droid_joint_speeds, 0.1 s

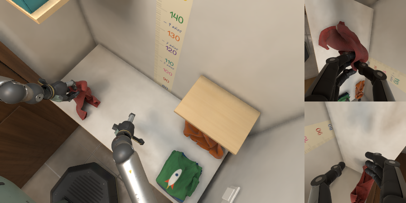R joints 95 52 -92 118 -58 -14 -31, 589 -129 255, 48 35 -80, -86 3 -50, 50, tips 0 -35 145, 23 33 147, 0 33 146, -23 33 147. L joints 126 37 -113 122 -72 -8 -12, 567 162 320, 53 2 -85, 85 -10 53, 1, tips 0 5 142, 23 -3 145, 0 -13 147, -23 -2 144. Torso joints 747. Base. Camera 450 -357 1176, 30 19 -94, 55 -83 1

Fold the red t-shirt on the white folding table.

[-0.05, 0.15, 0.12, 0.00, 0.20, 0.27, 0.03, 0.58, 0.000, 0.000, 0.000, 0.000, 0.000, 0.000, 0.000, 0.000, 0.000, 0.000, 0.017, 0.000, 0.28, 0.02, 0.12, 0.07, -0.04, 0.12, 0.07, 1.00, 0.000, 0.000, 0.000, 0.000, 0.000, 0.000, 0.000, 0.000, 0.000, 0.000, 0.017, -0.003, -0.009, 0.000, 0.000, 0.00]
